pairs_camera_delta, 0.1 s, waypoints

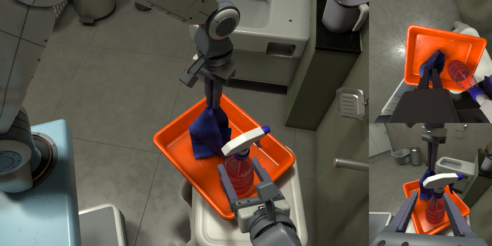R 105 87 631, -18 -50 85, 98 -18 10, 56. L 67 -50 758, 5 56 83, 82 45 -35, 7. Camera 1353, -6 -52 -85

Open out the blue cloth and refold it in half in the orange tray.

R: position x=-40 y=+7 z=-7 rotation rx=+4.2 ry=+1.5 rz=+5.3 grip=-10 | L: position x=-5 y=-47 z=-76 rotation rx=+2.2 ry=-0.1 rz=-0.4
